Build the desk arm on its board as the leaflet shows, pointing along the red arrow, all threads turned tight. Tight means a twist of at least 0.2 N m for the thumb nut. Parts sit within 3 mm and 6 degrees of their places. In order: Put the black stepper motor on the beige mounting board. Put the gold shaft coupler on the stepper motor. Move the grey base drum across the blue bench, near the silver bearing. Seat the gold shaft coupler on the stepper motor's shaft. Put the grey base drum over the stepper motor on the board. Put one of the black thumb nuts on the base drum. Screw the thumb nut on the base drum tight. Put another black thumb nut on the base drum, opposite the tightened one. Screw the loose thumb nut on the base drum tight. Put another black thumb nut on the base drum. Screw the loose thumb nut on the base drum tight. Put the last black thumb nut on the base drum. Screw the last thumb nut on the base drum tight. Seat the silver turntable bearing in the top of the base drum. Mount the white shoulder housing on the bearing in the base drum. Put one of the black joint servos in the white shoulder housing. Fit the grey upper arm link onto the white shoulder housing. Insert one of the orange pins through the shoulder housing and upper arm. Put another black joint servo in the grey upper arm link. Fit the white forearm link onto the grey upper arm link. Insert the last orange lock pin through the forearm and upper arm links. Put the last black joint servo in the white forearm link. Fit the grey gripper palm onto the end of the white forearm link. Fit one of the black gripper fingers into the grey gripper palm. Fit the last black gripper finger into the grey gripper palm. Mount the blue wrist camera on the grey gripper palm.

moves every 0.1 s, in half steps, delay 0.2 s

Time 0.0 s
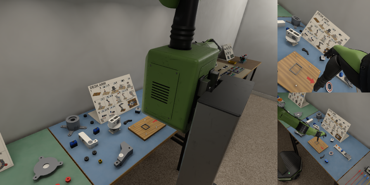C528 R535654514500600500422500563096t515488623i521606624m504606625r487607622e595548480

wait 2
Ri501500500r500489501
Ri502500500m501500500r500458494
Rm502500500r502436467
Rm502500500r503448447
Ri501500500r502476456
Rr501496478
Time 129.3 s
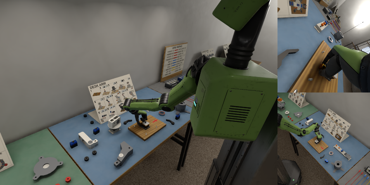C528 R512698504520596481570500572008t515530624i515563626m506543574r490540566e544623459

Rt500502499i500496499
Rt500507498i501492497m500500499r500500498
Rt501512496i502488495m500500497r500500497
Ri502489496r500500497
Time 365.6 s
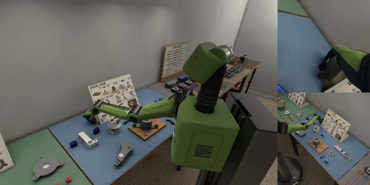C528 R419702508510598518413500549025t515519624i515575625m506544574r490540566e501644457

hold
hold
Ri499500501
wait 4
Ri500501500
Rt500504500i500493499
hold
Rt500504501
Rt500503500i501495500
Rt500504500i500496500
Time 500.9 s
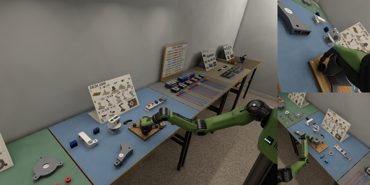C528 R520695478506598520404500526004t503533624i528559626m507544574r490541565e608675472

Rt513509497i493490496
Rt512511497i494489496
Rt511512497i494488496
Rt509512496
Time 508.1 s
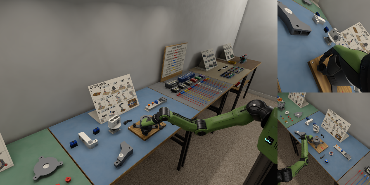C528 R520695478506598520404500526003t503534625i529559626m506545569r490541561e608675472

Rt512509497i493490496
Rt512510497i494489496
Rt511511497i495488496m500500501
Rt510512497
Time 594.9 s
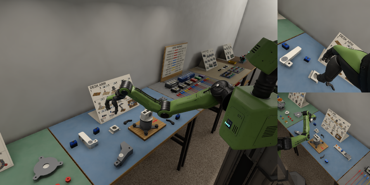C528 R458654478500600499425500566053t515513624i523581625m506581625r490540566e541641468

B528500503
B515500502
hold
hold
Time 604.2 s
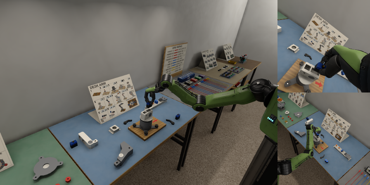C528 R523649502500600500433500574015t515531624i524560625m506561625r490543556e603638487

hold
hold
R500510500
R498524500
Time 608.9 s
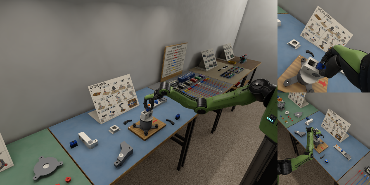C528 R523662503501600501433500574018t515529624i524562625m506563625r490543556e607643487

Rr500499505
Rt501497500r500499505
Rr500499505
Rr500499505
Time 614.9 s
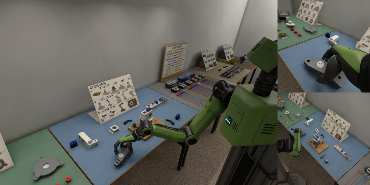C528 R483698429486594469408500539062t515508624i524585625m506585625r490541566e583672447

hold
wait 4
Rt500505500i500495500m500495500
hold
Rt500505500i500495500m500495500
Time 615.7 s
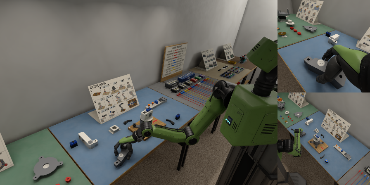C528 R483699429486594468408500539062t515508624i524585625m506585625r490541566e583672447

Rt500504500i500495500m500495500
Rt500504500i500495500m500495500
Rt500504500i500495500m500495500
Rt500504500i500495500m500495500
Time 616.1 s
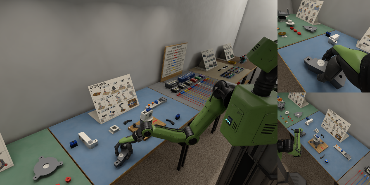C528 R483699429486594468408500539049t515514624i524578625m506578625r490541566e583672447

Rt500504500i500495500m500495500
Rt500504500i500495500m500495500
Rt500504500i500495500m500495500
Rt500499500i500495500m500501500
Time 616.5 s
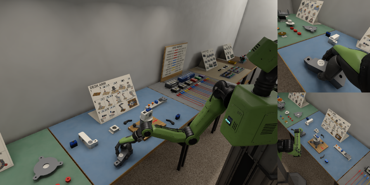C528 R483699429486594468408500539039t515518624i524572625m506572625r490541566e583672447

Rt500501500i500499500m500499500
Rt501515497i499495498m500494498r500500499
Rt502528493i498489497m499487496r500500497
Rt503536488i498484495m499484494
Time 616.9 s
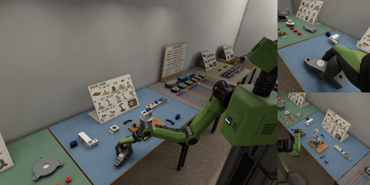C528 R483699429486594468408500539038t515518625i524569626m506571625r490541566e583672447

Rt503534489m499484494r500500497
Rt503534489i498482495m499482494r500500497
hold
Rr500500497
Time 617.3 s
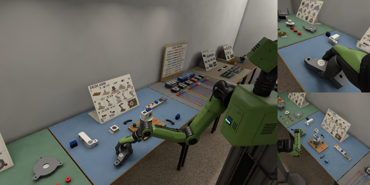C528 R483699429486594468408500539034t515521624i523569625m506571625r490541562e583672447

hold
Ri499483495m500483493r500501497
R500490498502498500500
R498474498506492500500
R492460493514482503500r500501498
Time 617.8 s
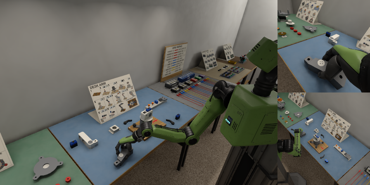C528 R483699429486594468408499539033t515521624i523568625m505570625r490541559e583672447

R489456489526468508500
R485458487535456510500
R483458487541450511500
R483458487543450511500
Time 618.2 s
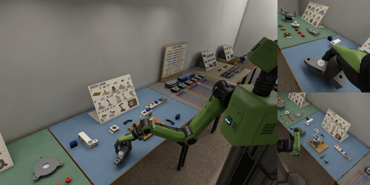C528 R481693428487596476404494527033t515521624i524568625m506570625r490542556e581671446

R483458489543452513500
R483456491543452515500
R481454491545452515500
R481454491545454515500
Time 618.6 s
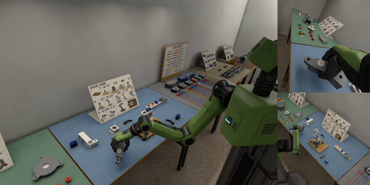C528 R478685427483599501402484489033t515521624i524568625m506570625r490542556e576669442

R481452491545454515500
R480450493547456515500
R480448493547456517500
R480448493547458517500
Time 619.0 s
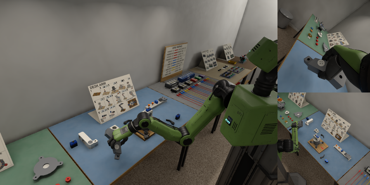C528 R473675426469592524414483452033t516521624i524568625m506570625r490542556e572667439

R478446493549458517500
R478444493549458519500
R479442491551460519500
R479440491551460519500
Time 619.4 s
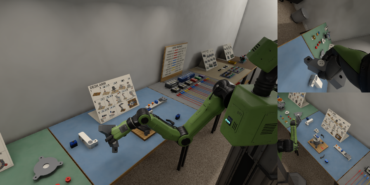C528 R468664425449576540434495425033t516521624i524568625m506570625r490542556e568664436

R479438489551462519500
R483440489549464519500
R485442489547466519500
R489456491537476517500
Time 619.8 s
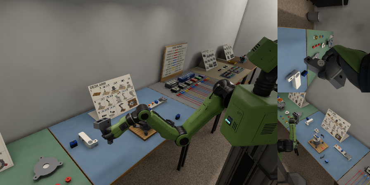C528 R463651424428552546457518412033t516521624i524568625m506570625r490542556e564661432

R494478496519488509500
R498494498
R500500500500500500500
R500500500
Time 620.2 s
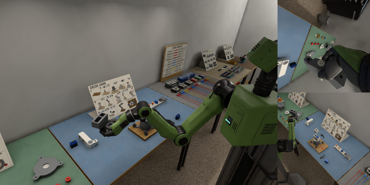C528 R460641422416532543469536412033t516521624i524568625m506570625r490542556e561659430

hold
B500500499
B496500491
B488500477
R504498502 B479501460
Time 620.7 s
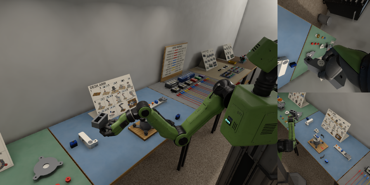C528 R460641422416532543469536412033t516521624i524568625m506570625r490542556e561658430

R508494505 B471501445
B466502434
R504498500 B462502428
R502500500500500500500 B461503426
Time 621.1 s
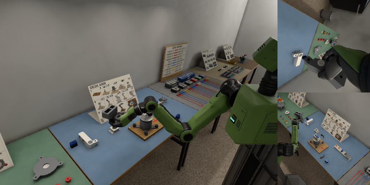C528 R472641444422532553459536417033t516521624i524568625m506570625r490542556e572659438

B463502429
B467502437
R496500498 B472501448
B479501461
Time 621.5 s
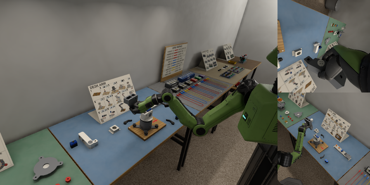C528 R500641478434532568442536427033t516521624i524568625m506570625r490542556e596659452

R496500498 B489500478
R496502498
R494502498
hold
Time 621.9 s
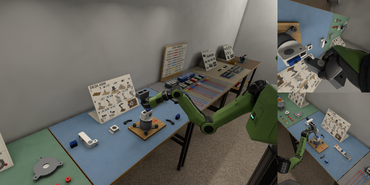C528 R515641491441532574436536433033t516521624i524568625m506570625r490542556e610659457

hold
hold
hold
hold
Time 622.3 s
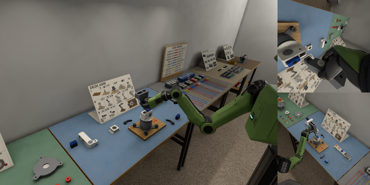C528 R514641491441532574436536432033t516521624i524568625m506570625r490542556e610658457

R498512498
R498524496500500498500
R498528496
R498520498500500500500
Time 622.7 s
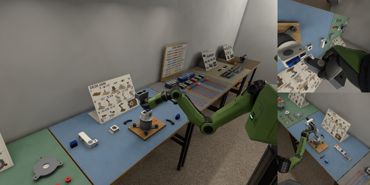C528 R514643491441533574436536432033t516521624i524568625m506570625r490542556e610659456

R500512498
hold
hold
hold
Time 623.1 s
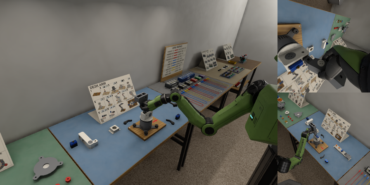C528 R514647490441533573436537432033t516521624i524568625m506570625r490542556e612660456

R500500500
hold
Rt502535488i497483495r500501500
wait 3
R500500498
R498502498
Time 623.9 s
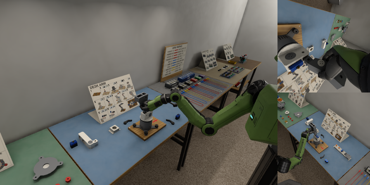C528 R514647490441533573436537432033t515521624i523568625m506570625r490543556e612660456

hold
R500502500
R500504500
R500506500
R500508500
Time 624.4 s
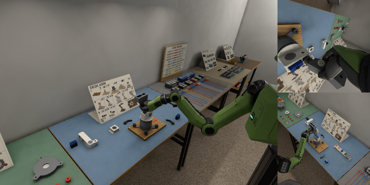C528 R514647490441533573436537432033t515521624i523568625m506570625r490543556e612660455

R500506498
R502506498
R500506498
R500510500
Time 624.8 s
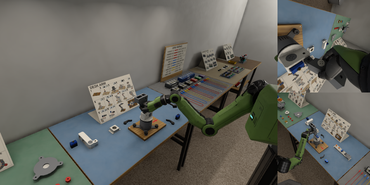C528 R514649490441533573436537432033t515521624i523568625m506570625r490543556e613661455

R500512500
R500512500
R500510500
R500510500
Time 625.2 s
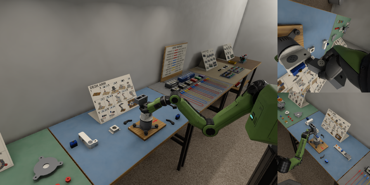C528 R514650490441533573436537432033t515521624i523568625m506570625r490543556e614661455

R500510500
R500510498
R500510498
R500510498t501534488m500483493
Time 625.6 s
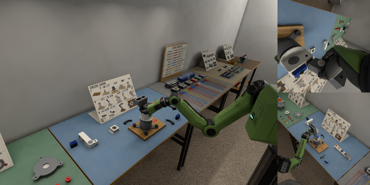C528 R514653490441533574436537432033t515521624i523568625m506570625r490543556e615662455

R500510500
R500510500
R502508500
R502504500
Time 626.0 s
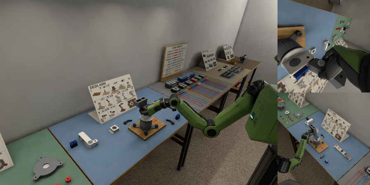C528 R513655490441533574436537432033t514521624i523568625m507570625r490543556e616663455

hold
hold
hold
hold
Rt501518496i499491498m500491497
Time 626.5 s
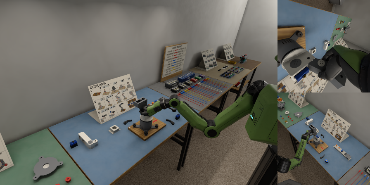C528 R514656490441533574436536432033t514521624i523568625m507570625r490543556e616663454

Rt501500500i500499500m500499500
Rt500499500i500501500m500501500
Rt500498500i500503500m500503500
Rt500498500i500504500m500504500
Rt500494500i500509500m500508500r500499502
Rt501492500i500511500m500509500r500498506
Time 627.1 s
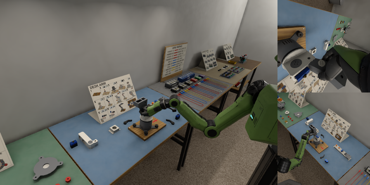C528 R514656490441533574436537432039t514518624i523571626m507573626r490543556e616663454

Rt501494500i501508500r500497507
Rr500498506
Rt501500500r500499504
R504496494498500500500r500500503
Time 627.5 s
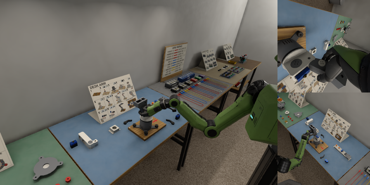C528 R514656490441533574436537432055t514511624i523581626m507581626r490541561e616663454

R515492483498500502500
R524488476496498504500
R526486472496498504500
R531488480490502505500
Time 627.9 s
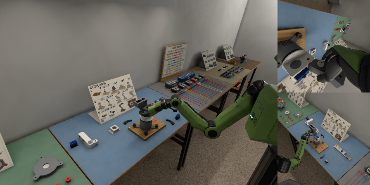C528 R516655488440533573436535432056t515511624i524582626m507582626r490540566e617664453

R543492493484510505500
R558494508472520506500
R575496521461532507500
R582500534453538509500
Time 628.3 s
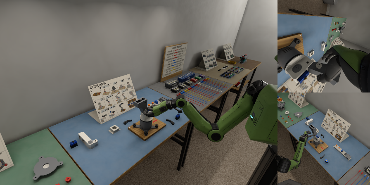C528 R522653485441536572433529431056t515511624i524582626m507582626r490540566e621666450

R580502537453542509500
R565506547455544507500
R550512556457544507500
R537518571460548505500
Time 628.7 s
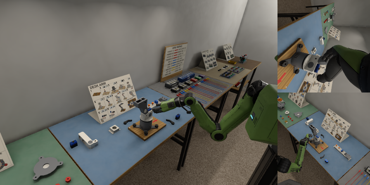C528 R540654491458557570415502448056t515511624i524582626m507582626r490540566e630670456

R524522586462550505500
R507524599466552506500
R493530606466552506500
R483532609466552506500
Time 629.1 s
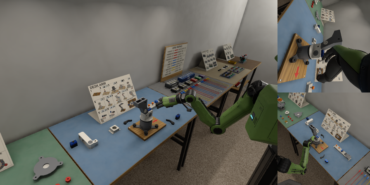C528 R547658505478575562403488481056t515511624i524582626m507582626r490540566e636670471

R474532611466552506500
R475532609465554508500
R477532607465554510500
R481530603467554510500
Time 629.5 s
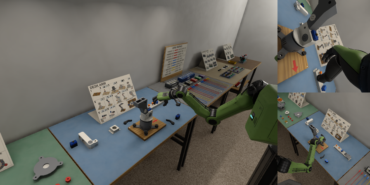C528 R544666527496588547403485521056t515511624i524582626m507582626r490540566e633663485

R485528601467556510500
R491528596467556512500
R496526588469556512500
R503526578471554512500
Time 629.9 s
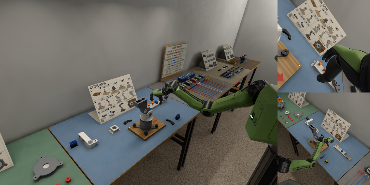C528 R541672547504597524421489560056t515511624i524582626m507582626r490540566e624652494

R507524567473552512500
R509518547479540509500
R504508522
R502502504498504502500
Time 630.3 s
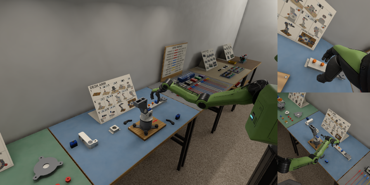C528 R542678562501600502449499586056t515511624i524582626m507582626r490540566e617641500

hold
hold
B504500500
B516500500
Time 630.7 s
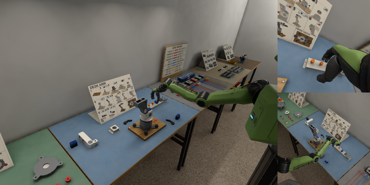C528 R542678563500600499453500588056t515511624i524582626m507582626r490540566e616638502

R498500500 B529500500
B534500502
B526500503
hold
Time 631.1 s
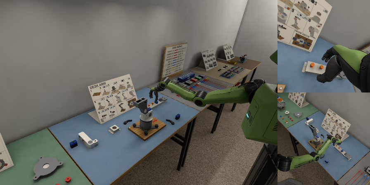C528 R536678566500600500454500589056t515511624i524582626m507582626r490540566e611638504

hold
hold
hold
hold
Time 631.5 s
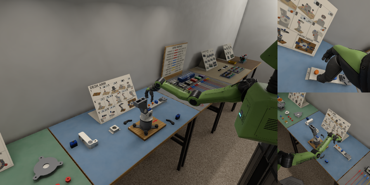C528 R530678566500600500453500588056t515511624i524582626m507582626r490540566e603638505

hold
hold
hold
hold
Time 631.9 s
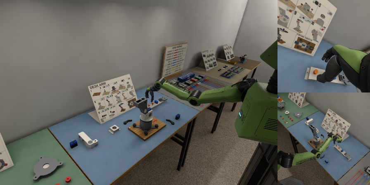C528 R530679567500600500453500588056t515511624i524582626m507582626r490540566e604638505

hold
R498526500500498500500t500503500i500497500m499497500
R500548498500496500500t500505500i500495500m499495500
R500560498500494500500m500495500
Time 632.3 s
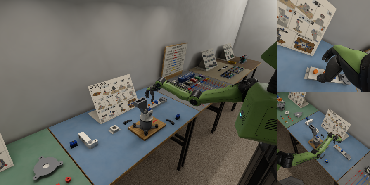C528 R530679567500600500453500588056t515511624i524582626m507582626r490540566e604638505

R500556500t500505500i500495500m500495500
R500546500500496500500t500504500i500495500m500494500
R502532498t500504500
R500516498t500504500
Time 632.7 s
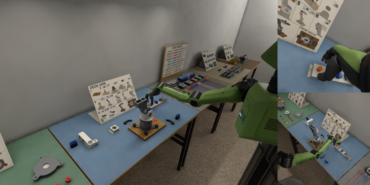C528 R530689567500600500451500587046t515516624i524577626m506577626r490540566e604640504

Rt500506499i500496499m500497499
Rt499502500i500499500m500500499
hold
Rm500501500
